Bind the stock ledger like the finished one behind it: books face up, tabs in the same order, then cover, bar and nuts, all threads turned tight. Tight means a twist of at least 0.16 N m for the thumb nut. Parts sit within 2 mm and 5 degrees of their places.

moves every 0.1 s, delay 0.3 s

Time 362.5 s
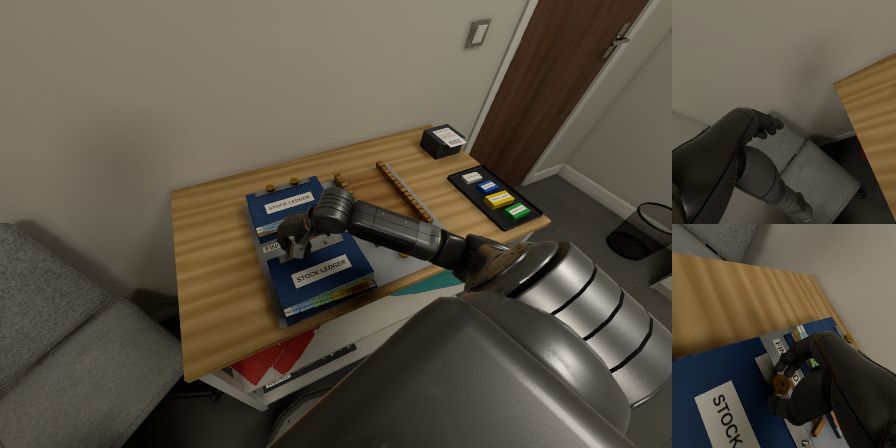C551 R476646352500600500414500551031t514524624i523570626m506570625r490540565l479539559e572612321 L385557312500600500562500421096t515512623i521394624m504394625r487393622l472396602e378554233 E462550

Rt500505500i500494500m500495500
Rt500504500i500494500m500499500
Rt500501500i500498500
Rt501515495i499492497m499492496r500501499l500500499
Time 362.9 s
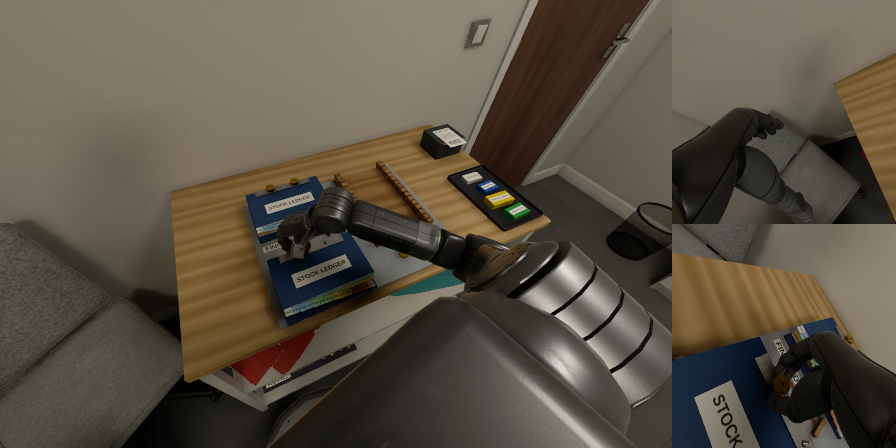C551 R476646352500600500414500551023t515528624i524565626m506566626r490540565l479539559e572612321 L385557312500600500562500421096t515512623i521394624m504394625r487393622l472396602e378554233 E462550

Rt503529488i498485494m499485493r500500497l500500497
Rt503529488m499485494r500500497
R500499499500512500500i497485494r500500497l501501497
R500499499500533500500t502527489r500500497
R500499500500551500500m500485494r500500497l501501498
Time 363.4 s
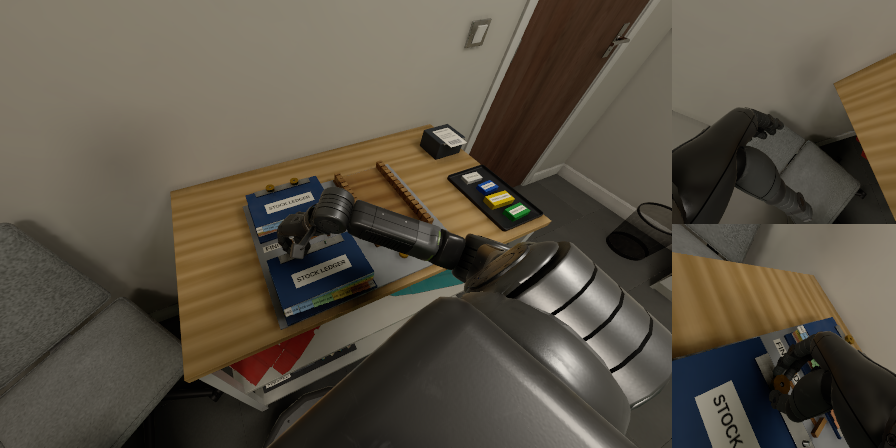C551 R476646352500600500414500551017t516531624i524562625m506565625r490540563l479539557e572612321 L385557312500600500562500421096t515512623i521394624m504394625r487393622l472396602e378554233 E462550

R501498501500559499500t504529488m500483493r500500497l500500498
R503498501501548499500t509532486i498486495m499480491l500500498
R504498501501527499500t513536483i498485494m498476489r500501498l500500498
Rt515537482i497486494m497474488l500501498
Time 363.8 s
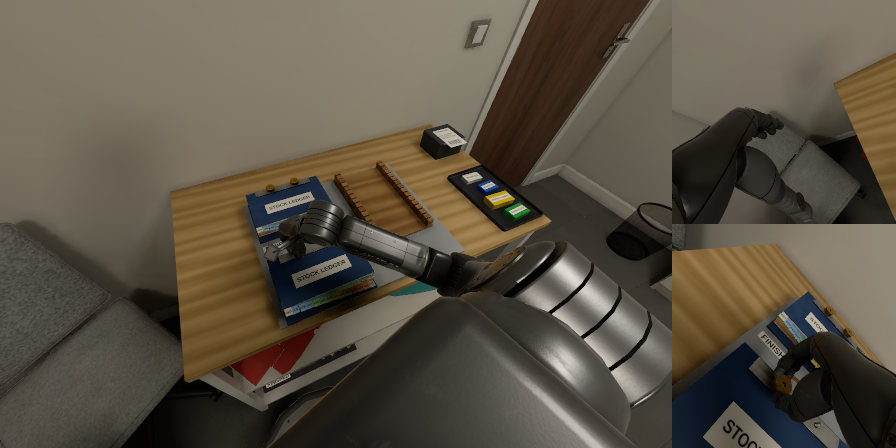C550 R476646352499600499455500589016t508532623i523558624m507567626r490540559l479540554e561622312 L385557312500600500562500421096t515512623i521394624m504394625r487393622l472396602e378554233 E462550

Rt517537482m496473487r499501499
Rt518537481m500474487r499501499
Rt513528488i497488495m502481491r500501499
R503498501500494499500t503510497i498495498m499492497r501500500
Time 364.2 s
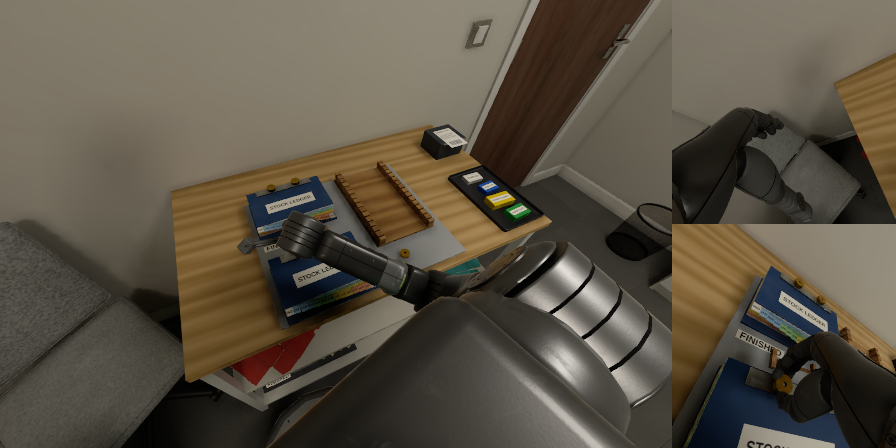C551 R476646352499600500476500597014t507533623i524558624m503566626r490541557l479541552e555625309 L386557312500600500562500421096t515512623i521394624m504394625r487393622l472396602e379554233 E462550

R504498502500488499500t499499500i500499500m501501500
R503498501500484500500t499498500i499500500m499501500
R503499501500484500500t499498500i499500500m499502500
R503499501500484500500t499498500i499501499m499502500
